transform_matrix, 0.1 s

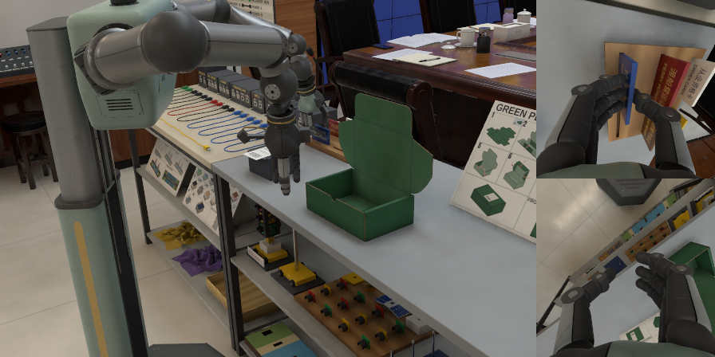R 417 -215 212, 0 18 -98, 0 98 18, 28, tips 0 -24 145, 23 23 146, 0 22 147, -23 22 146. L 502 583 67, 23 15 -96, 80 54 27, 4, tips 0 13 145, 23 -9 146, 0 -8 147, -23 -9 147. Base. Camera 484 -1455 738, -8 92 -38, 100 6 -7
right matrix: -1.000 -0.003 0.001 0.417 -0.002 0.984 0.178 -0.215 -0.001 0.178 -0.984 0.212; gripper: 0.028; thumb: 0.000 -0.024 0.145; index: 0.023 0.023 0.146; middle: 0.000 0.022 0.147; ring: -0.023 0.022 0.146
left matrix: -0.555 0.799 0.231 0.502 0.832 0.536 0.146 0.583 -0.007 0.273 -0.962 0.067; gripper: 0.004; thumb: 0.000 0.013 0.145; index: 0.023 -0.009 0.146; middle: 0.000 -0.008 0.147; ring: -0.023 -0.009 0.147
base: 0.000 0.000 0.000

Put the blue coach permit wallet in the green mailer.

right matrix: -1.000 -0.003 0.001 0.417 -0.002 0.984 0.180 -0.215 -0.002 0.180 -0.984 0.212; thumb: 0.000 -0.023 0.144; ring: -0.023 0.021 0.146
left matrix: -0.555 0.799 0.232 0.502 0.832 0.536 0.146 0.583 -0.008 0.274 -0.962 0.071; gripper: 0.000; thumb: 0.000 0.003 0.141; index: 0.023 -0.004 0.145; middle: 0.000 -0.003 0.145; ring: -0.023 -0.004 0.145
